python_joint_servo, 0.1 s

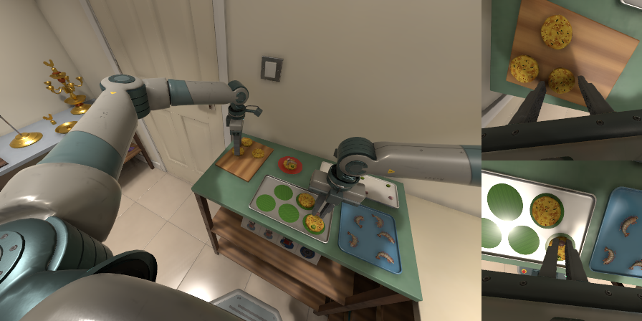R joints 95 29 -106 120 -93 76 -88, 490 -90 48, 0 0 -100, -2 -100 0, 14. L joints 91 41 -100 85 91 -80 -27, 681 293 47, 1 0 -100, -95 -32 -1, 67. Torso joints 702. Base. Camera 131 34 579, 64 29 -71, 41 -91 0
right.servo_j([1.655, 0.501, -1.848, 2.097, -1.628, 1.328, -1.532])
right.gripper.move(0.014)
left.servo_j([1.584, 0.724, -1.752, 1.492, 1.588, -1.390, -0.476])
left.gripper.move(0.067)
torso.move(0.702)
base.move(0.000, 0.000, 0.000)

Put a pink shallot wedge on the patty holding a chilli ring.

right.servo_j([1.627, 0.495, -1.863, 2.091, -1.662, 1.315, -1.525])
right.gripper.move(0.013)
left.servo_j([1.552, 0.717, -1.755, 1.478, 1.569, -1.365, -0.478])
